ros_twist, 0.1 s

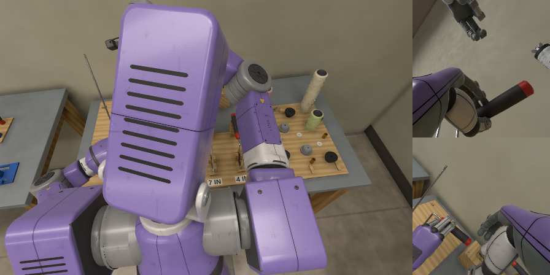R 567 80 416, 0 0 -100, 95 31 0, 57, tips 15 11 124, 23 82 125, 6 83 126, -10 40 66. L 621 182 290, 93 23 -28, -28 -2 -96, 19, tips 15 -28 124, 25 -62 125, 7 -63 125, -10 -43 56. Base. Camera -21 -78 861, 55 -1 -84, -10 -99 -6

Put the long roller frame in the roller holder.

right_twist: {linear: {x: 0.000, y: 0.000, z: 0.000}, angular: {x: 0.00, y: 0.00, z: 0.00}}
right_gripper: {position: 0.057}
right_thumb: {thumb_x: 0.000, thumb_y: 0.000, thumb_z: 0.000}
right_index: {index_x: 0.000, index_y: 0.000, index_z: 0.000}
right_middle: {middle_x: 0.000, middle_y: 0.000, middle_z: 0.000}
right_ring: {ring_x: 0.000, ring_y: 0.000, ring_z: 0.000}
left_twist: {linear: {x: -0.148, y: -0.121, z: 0.174}, angular: {x: 0.14, y: -0.89, z: 0.13}}
left_gripper: {position: 0.004}
left_thumb: {thumb_x: 0.000, thumb_y: 0.000, thumb_z: 0.000}
left_index: {index_x: 0.000, index_y: 0.000, index_z: 0.000}
left_middle: {middle_x: 0.000, middle_y: 0.000, middle_z: 0.000}
left_ring: {ring_x: 0.000, ring_y: 0.000, ring_z: 0.000}
cmd_vel: {linear: {x: 0.000, y: 0.000}, angular: {z: 0.00}}
